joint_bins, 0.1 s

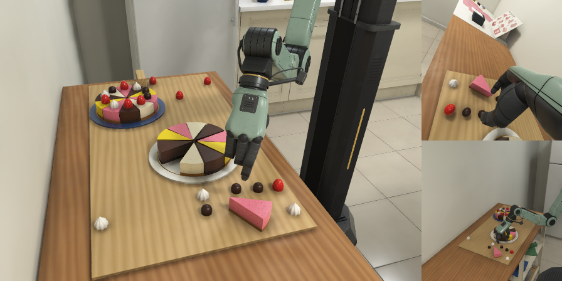R joints -47 24 97 4 -85 -10, 484 480 104, 3 -4 -100, 54 84 -2, 35, tips 20 19 149, 20 94 150, 8 52 90, -13 48 80. Torso joints 692. Base. Camera 753 1066 579, -25 -80 -55, -96 29 1

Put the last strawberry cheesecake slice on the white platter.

122 136 111 119 137 145 79 128 128 128 128 128 128 128 128 128 128 128 128 128 128 128 128
